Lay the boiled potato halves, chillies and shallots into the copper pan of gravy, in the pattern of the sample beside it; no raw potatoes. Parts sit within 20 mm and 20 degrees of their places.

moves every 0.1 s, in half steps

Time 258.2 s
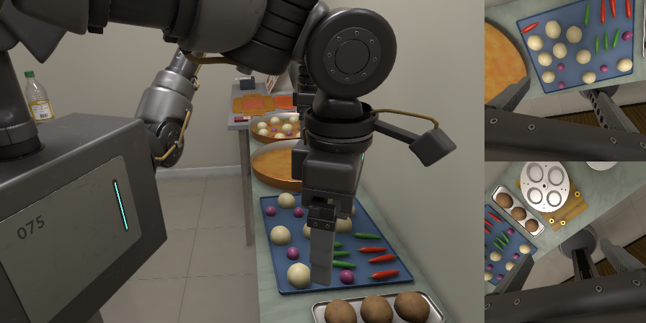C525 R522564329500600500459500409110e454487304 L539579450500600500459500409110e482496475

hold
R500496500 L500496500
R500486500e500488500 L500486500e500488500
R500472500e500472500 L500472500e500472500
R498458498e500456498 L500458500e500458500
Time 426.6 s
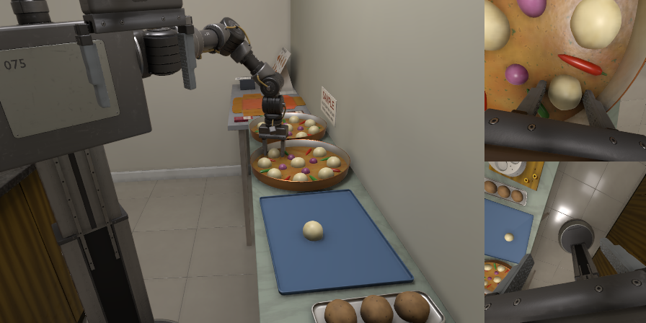C525 R467524362500600500419500441110e396447374 L523640559500600500406500534061e484522560

hold
L500500500
hold
hold
L500486500
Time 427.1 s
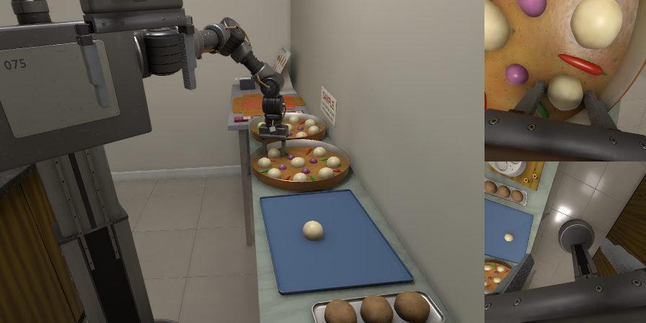C525 R467524362500600500419500441110e396448374 L523640559500600500406499534065e484522560

L500468496
L501446482
L503432460500498500505
L507434422500496500500e492464501
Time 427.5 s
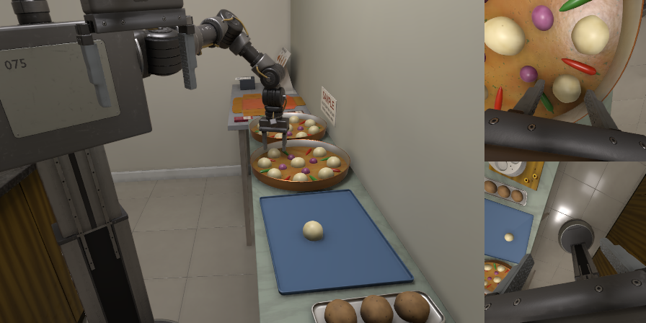C525 R467524362500600500419500441110e396448374 L524630555500600500406499533070e482516561

L513446389498492500500
L516466367500488500500
L519482357500484500500
L519496353500482500500
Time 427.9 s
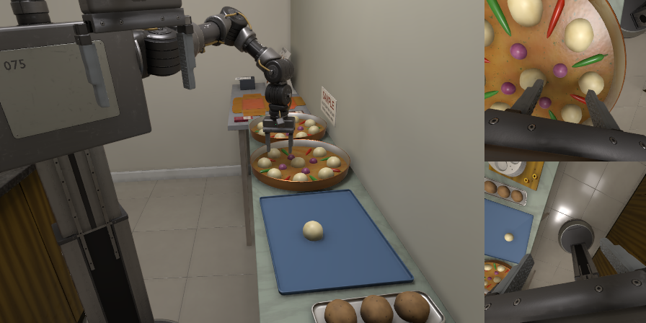C525 R467524362500600500419500441110e396448374 L527624530500600501403500525070e488514558

L517502355498482500500e579530457
L517504355498480500500e586532447
L517504355498480500500e594534434
L515504355500478500500e599532420
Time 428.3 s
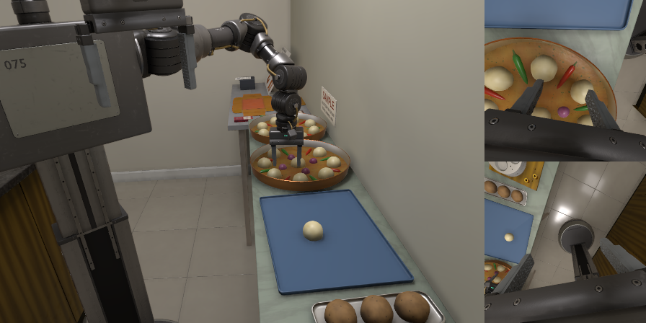C525 R467524362500600500419500441110e396448374 L530625503500600500401500513070e504519548

L517504355500478500500
L517506355500478500500
L517506355500480500500
L515506355500480500500
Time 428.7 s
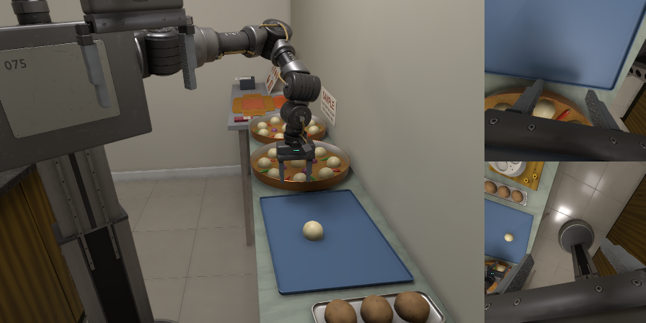C525 R467524362500600500419500441110e396448374 L533626475500600500400500499070e522524529

L517504355498480500500
L515504355498482500500
L515504359500484500500e553516367
L514504367500486500500e542510370
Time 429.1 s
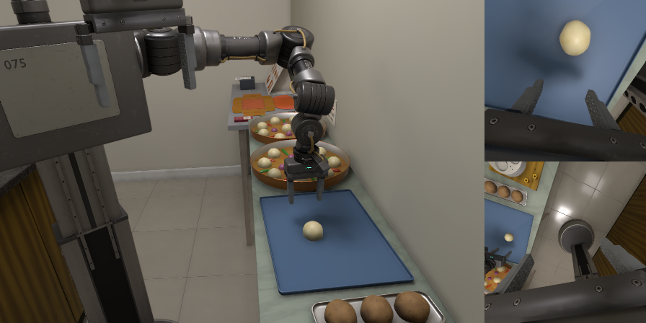C525 R467524362500600500419500441110e396447374 L537627448500600500401500487070e535529504

L513504383500488500500e529508386
L509502414e517506419
L506500444500496500500
L504498474
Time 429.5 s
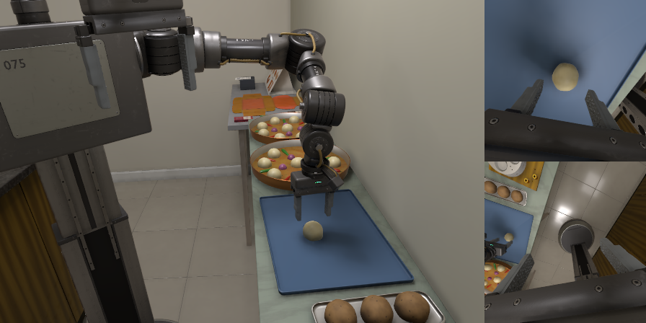C525 R467524361500600500419500441110e396447374 L538628433500600500401500483070e539530486

hold
hold
hold
hold
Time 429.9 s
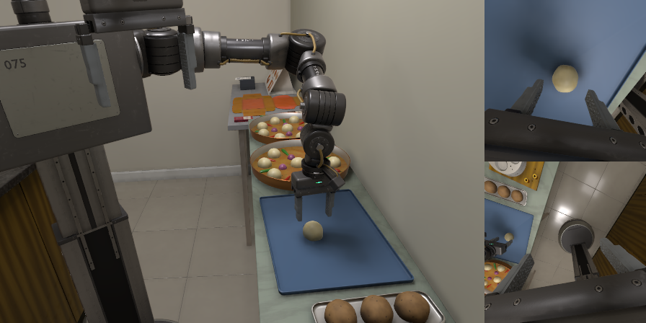C525 R467524362500600500419500441110e396447374 L539627432500600500402500482070e539530485

L498512500
L498524502
L500542502
L500554502
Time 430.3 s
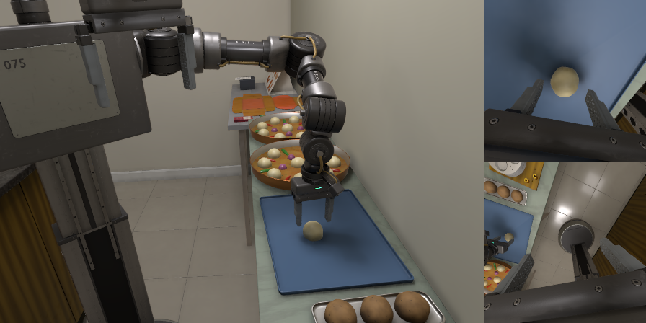C525 R467524362500600500419500441110e396447374 L538633432500600500402500483070e539532484

L500552500
L500542500498500498497
L500526498498500500496
L500516500
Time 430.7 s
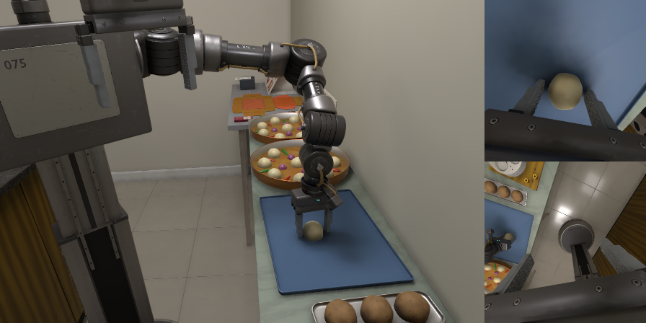C525 R467524362500600500419500441110e396447374 L539640432500600500402500483066e539536483

L498506502500500500497
L498502502
L500500500500500500497
hold
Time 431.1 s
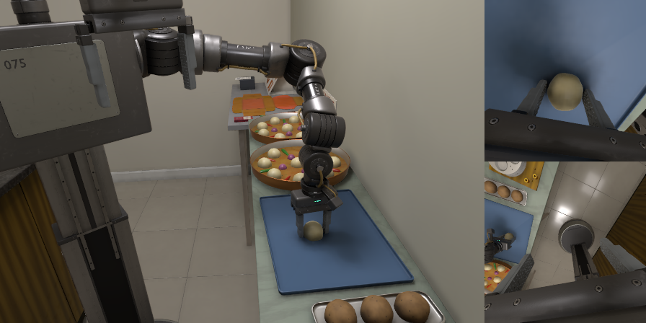C525 R467524362500600500419500441110e396447374 L539641432500600500402500483060e539537483

L500500500500500500497
hold
L498498500500500500497
hold
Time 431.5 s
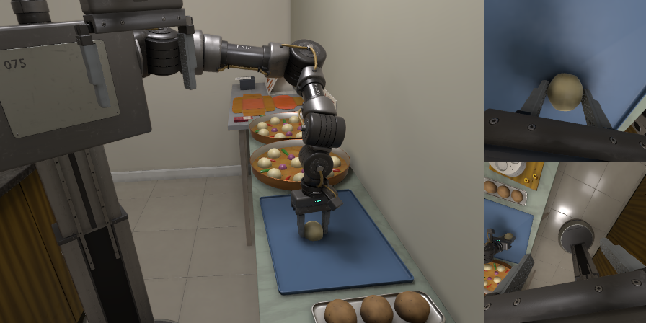C525 R467524362500600500419500441110e396447374 L538641432500600500402500483054e539537483

L500498500500500500497
L500500500
hold
L500500500500500500497
L500490500
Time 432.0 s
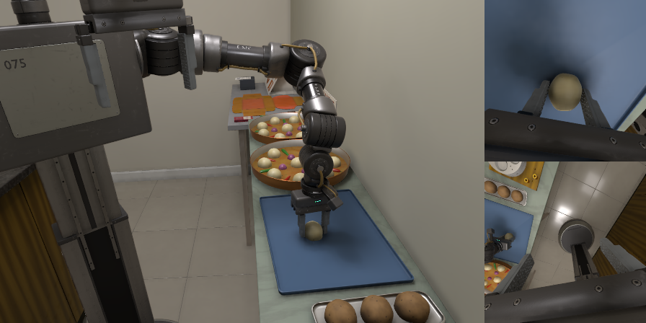C525 R467524362500600500419500441110e396447374 L539641432500600500402500483051e539537483

L498476500
L499454512
L502432536500498500500
L505424572500494500500
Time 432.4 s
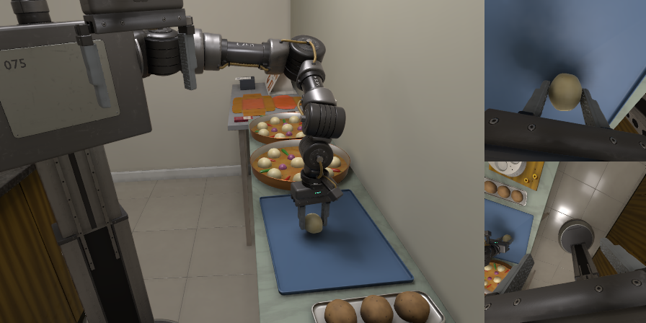C525 R467524361500600500419500441110e396447374 L539635433500600500402500483050e539533487

L505432609500488500500
L507454635500480500500
L509474645500476500500
L509490645500472500500
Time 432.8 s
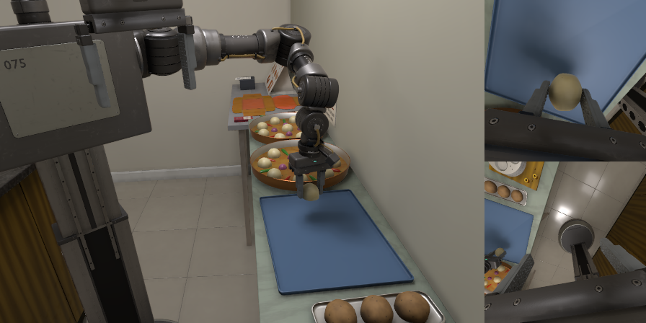C525 R467524362500600500419500441110e396447374 L540623458500600499404500471050e532527511

L509498645502470500500
L509500647502468500500
Re500500502 L509500645502466500500e425486601
L509498649500464500500
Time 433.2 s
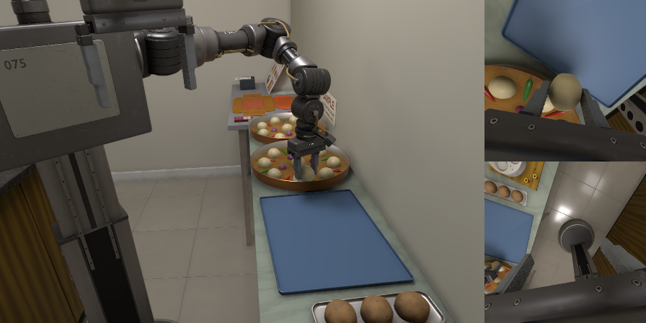C525 R467524361500600500419500441110e396447374 L542623485500600500412501452050e520523533

L509500647500464500500
L509500649502464500500
L509500647502464500500e432490562
L509498645500466500500
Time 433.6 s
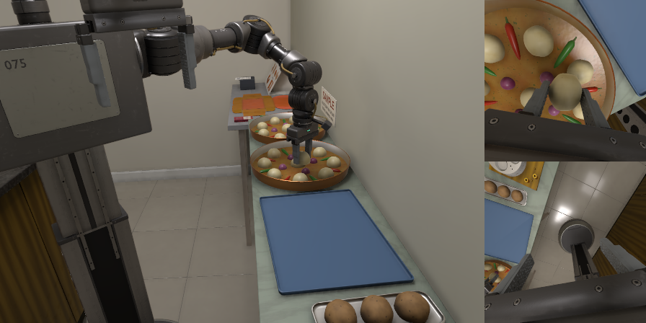C525 R467524362500600500419500441110e396447374 L544623510500600500424500435050e506521547

L511498645500468500500
L511500647500470500500
L509506647502472500500
L509518643502474498500
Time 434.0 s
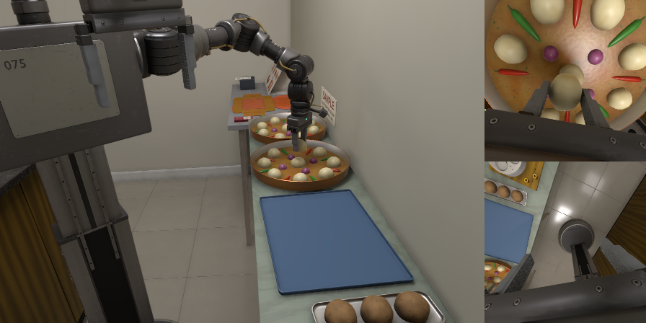C525 R467524362500600500419500441110e396447374 L546624538500600500439500421050e497519553

L509534637502480498500e500522504
L507550615500486500500
L507560583
L505558550
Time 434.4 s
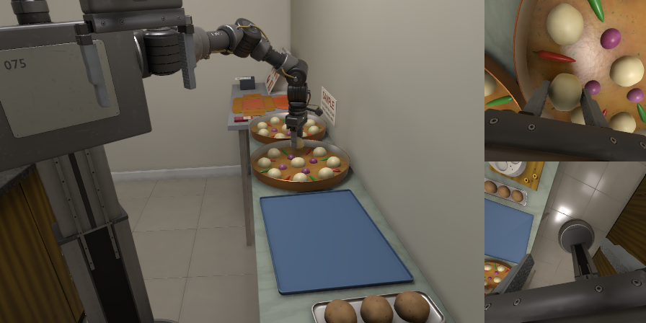C525 R467524362500600500419500441110e396447374 L547632564499600500450499413050e499525552

L505548522502500498500
L500534506
L498520498
L498512498500500500514
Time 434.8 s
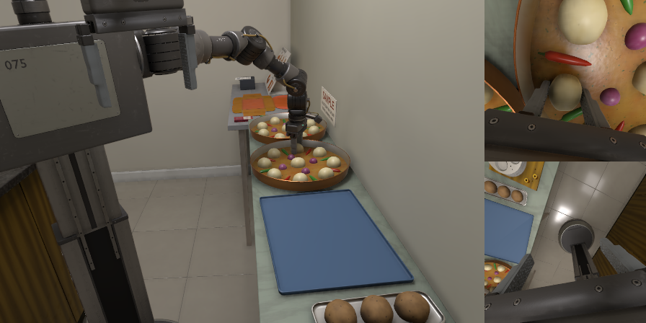C525 R467524362500600500419500441110e396447374 L548640567500600500450500413050e502530549

hold
hold
hold
hold
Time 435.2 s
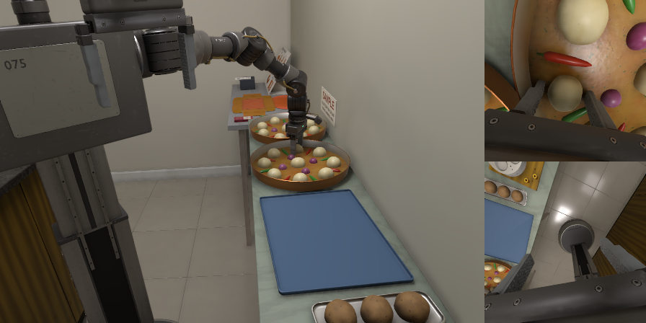C525 R467524362500600500419500441110e396447374 L548641567500600500450500413064e502531549

hold
L498484500
L498466498
L491436489
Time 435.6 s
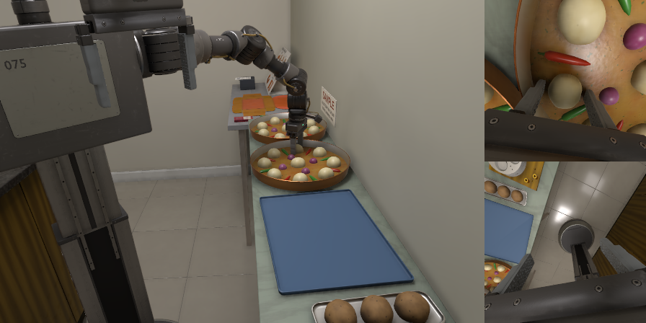C525 R467524362500600500419500441110e396447374 L548638567500600500450500413064e501529550

L480412475500500500540
L459400445500500500540
L441408418500500500540
L427434395500500500527e428460535
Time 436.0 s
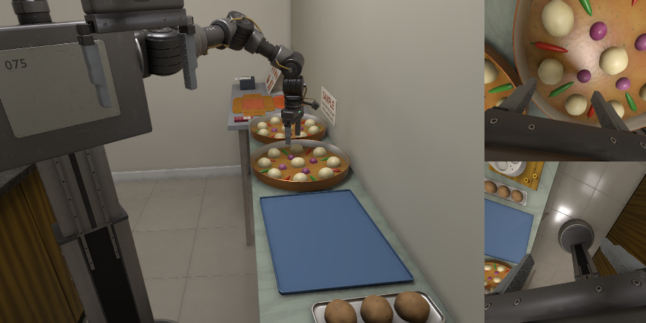C525 R467524362500600500419500441110e396447374 L543624560500600501450500413090e491516557

L419458385e438480528
L416472376498500500500
L418476379
L421478387
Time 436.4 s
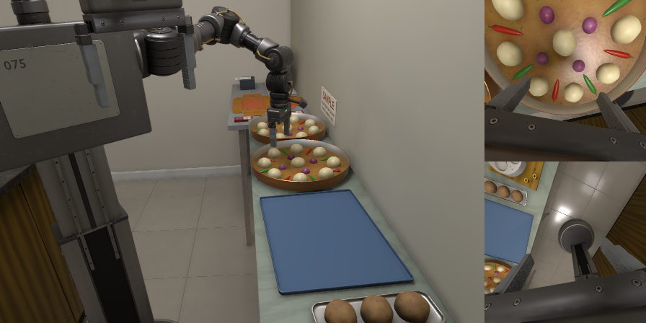C525 R467524362500600500419500441110e396448374 L526614536501600501450501413110e481512561

L428480397e496500502
L445486422e502504500
L463492448e506506498
L482498473e506500498
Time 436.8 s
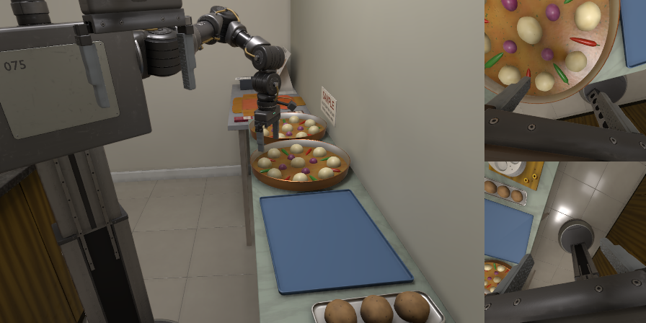C525 R467524361500600500419500441110e396448374 L515611521501600501450501413110e481512561

Le504502498
hold
L498500500
hold
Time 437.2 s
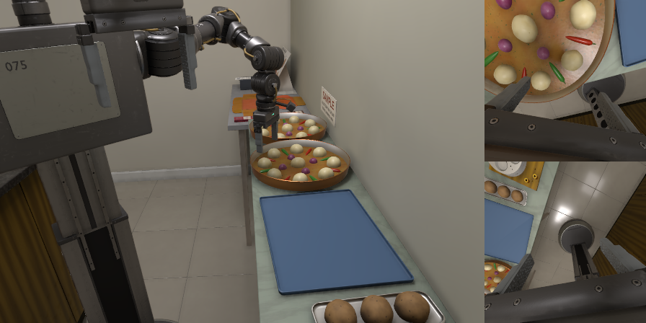C525 R467524362500600500419500441110e396448374 L515611520500600500450500413110e481512561

hold
hold
hold
hold
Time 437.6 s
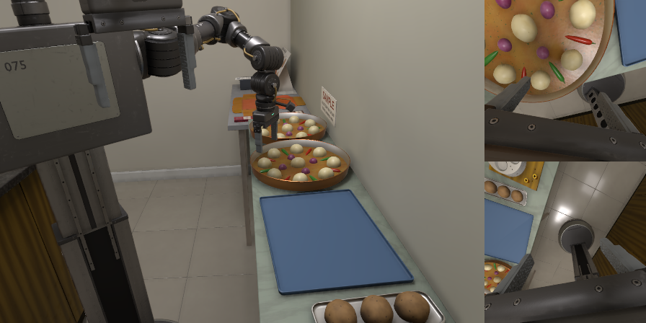C525 R467524362500600500419500441110e395448374 L514611520500600500450500413110e481512561

hold
hold
hold
hold
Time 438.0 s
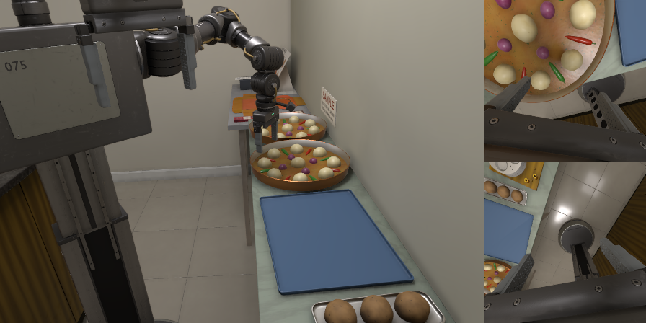C525 R467524362500600500419500441110e395448374 L514611520500600500450500413110e481512561

hold
hold
hold
hold
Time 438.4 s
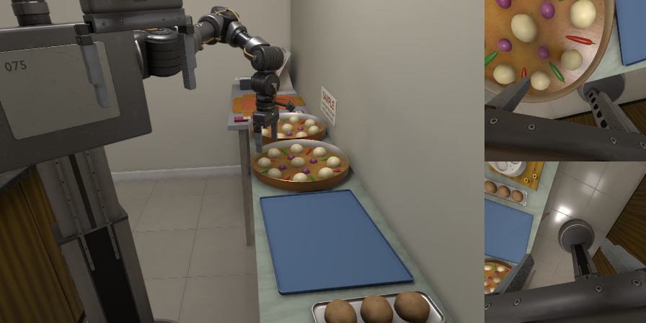C525 R467524362500600500419500441110e395448374 L514611520500600500450500413110e481512561

done
